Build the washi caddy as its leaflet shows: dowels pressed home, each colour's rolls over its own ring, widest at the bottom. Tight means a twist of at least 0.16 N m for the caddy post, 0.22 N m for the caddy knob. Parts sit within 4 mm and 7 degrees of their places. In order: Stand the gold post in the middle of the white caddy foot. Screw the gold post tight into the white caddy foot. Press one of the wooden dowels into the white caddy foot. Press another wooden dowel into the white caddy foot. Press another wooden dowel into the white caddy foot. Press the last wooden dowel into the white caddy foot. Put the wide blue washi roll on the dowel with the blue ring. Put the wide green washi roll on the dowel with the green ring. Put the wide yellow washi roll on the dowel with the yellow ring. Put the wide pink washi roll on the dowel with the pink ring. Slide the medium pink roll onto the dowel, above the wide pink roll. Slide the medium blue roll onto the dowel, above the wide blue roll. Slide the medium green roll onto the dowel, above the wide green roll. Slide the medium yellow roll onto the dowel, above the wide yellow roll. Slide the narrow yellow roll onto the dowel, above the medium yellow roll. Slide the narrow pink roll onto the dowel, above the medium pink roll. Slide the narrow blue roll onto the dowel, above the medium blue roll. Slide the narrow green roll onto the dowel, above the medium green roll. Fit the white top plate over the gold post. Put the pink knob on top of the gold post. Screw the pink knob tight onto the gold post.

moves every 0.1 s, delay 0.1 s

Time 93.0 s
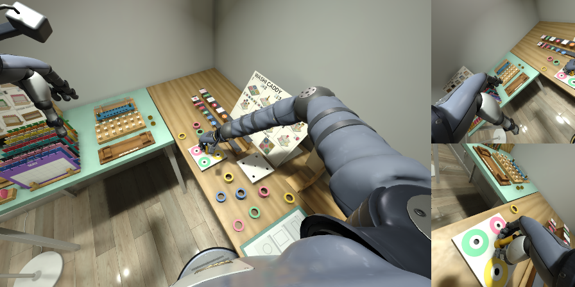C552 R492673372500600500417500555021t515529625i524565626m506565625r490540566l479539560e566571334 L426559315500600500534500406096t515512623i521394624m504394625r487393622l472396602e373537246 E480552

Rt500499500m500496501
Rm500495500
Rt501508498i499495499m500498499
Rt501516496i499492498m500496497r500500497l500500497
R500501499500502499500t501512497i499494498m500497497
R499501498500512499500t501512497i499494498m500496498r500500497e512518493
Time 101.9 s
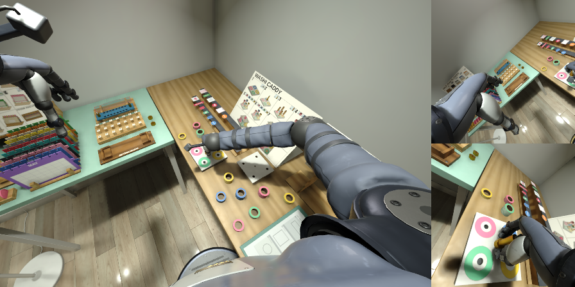C552 R492673372501600500476500597024t515528624i523567625m506566625r490540566l478539559e568589327 L426559315500600500534500406096t515512623i521394624m504394625r487393622l472396602e373538246 E480552

Rt500504500i500496500m500496500
Rt500499500i500496500m500496500
Ri500496500m500501500
Rt501508498i500498499m500498499r500500499
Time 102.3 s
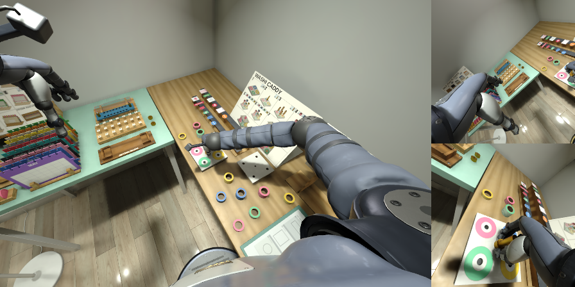C552 R492673372500600500475500597020t514528625i524563625m506563625r490540566l478539559e569589327 L426559315500600500534500406096t515512623i521394624m504394625r487393622l472396602e373538246 E480552

Rt502518495i499495498m500494497r500500497l501500498
Rt502522494i499493498m500492497
R500500500500501500500t502518495i499493498r500500497l501500497
R500500501500510500500t502518494r500500497
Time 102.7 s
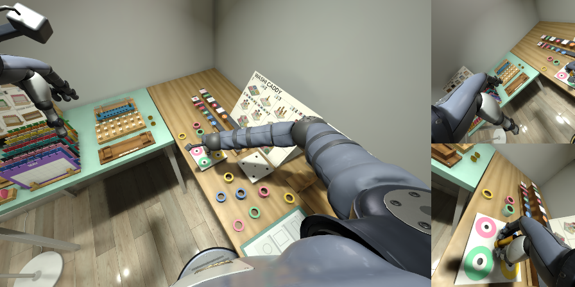C552 R492673372500600500475500597017t514531624i524563625m506563625r490540564l479539558e569589327 L426559315500600500534500406096t515512623i521394624m504394625r487393622l472396602e373538246 E480552

R500500501500522499500t502519494i498491497m499491497r500500497l500500498e484507499
R500500501500529499500t503522493i498491497m499490496r500500497l500500498
R500500501500530500500t505523492i498491497m499489495r500500497l500500498
R501500501500530500500t507523492m499488495l500501498
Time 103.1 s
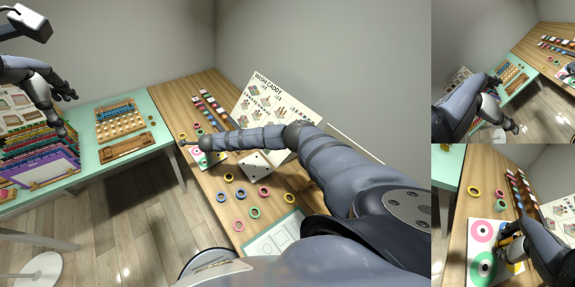C552 R492673372500600500514500599016t510531624i524561625m506563625r490540560l479540555e561594326 L426559315500600500534500406096t515512623i521394624m504394625r487393622l472396602e373538246 E480552

R502500501500530499500t510523492r500501497l500501498e473507497
R502499501500530499500l500501498
R502499501500530499500
R502499500500531499500t513522492r499501499l500501498
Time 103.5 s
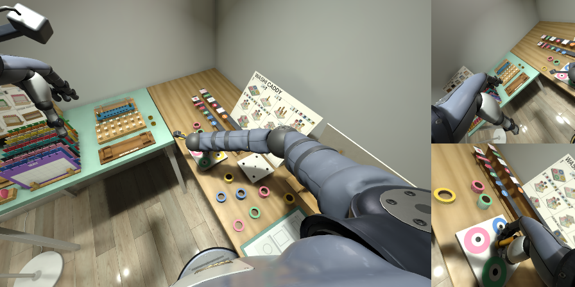C552 R492674372500600500550500586014t508532623i524560624m505562625r490540557l478541552e552596325 L426560315500600500534500406096t515512623i521394624m504394625r487393622l472396602e373538246 E480552

R503499500500530500500
R503500499500520500500
R503500499500509499500t516522492m500488494r500502499
hold
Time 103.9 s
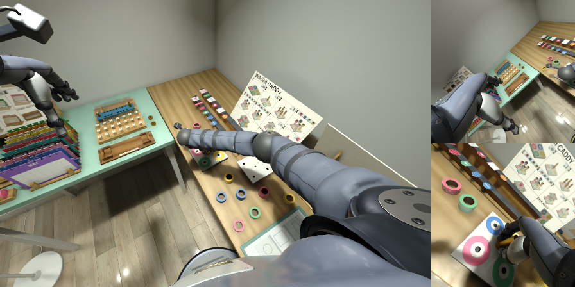C552 R492674372500600500577500564014t507533623i524559624m505563625r490541557l478542551e542598322 L426560315500600500534500406096t515512623i521394624m504394625r487393622l472396602e374538246 E480552

hold
R502499499500511500500t516522492i497490497e491497500
R502500501500523500500i498489496m500491496
R501500503500527500500i497487495m500496499
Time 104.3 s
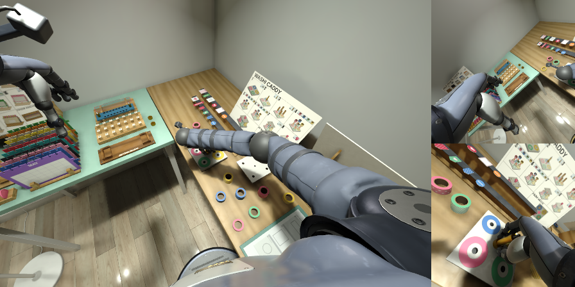C552 R493673372500600499587500550013t512532624i524563625m505557622r490543556l478542551e536598322 L426559316500600500534500406096t515512623i521394624m504394625r487393622l472396602e373538247 E480552

R501500503501527500500
R501500503501527500500
R501499504500525500500t515522492m500499500e459484492
R501499505501516500500e471485495
